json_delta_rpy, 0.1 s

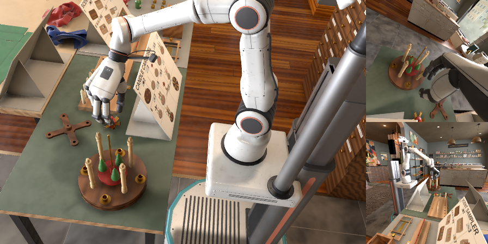R 539 3 216, -3 0 -100, 39 92 -1, 42, tips 21 35 176, 34 98 178, 9 98 178, -14 57 93, -31 56 85. Base. Camera 286 770 1059, 1 -68 -74, -99 -10 9

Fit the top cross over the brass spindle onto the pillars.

{"arm": {"position": {"x": 20.4, "y": -6.4, "z": -9.9}, "rotation": {"roll": -0.1, "pitch": -0.1, "yaw": -2.1}}}
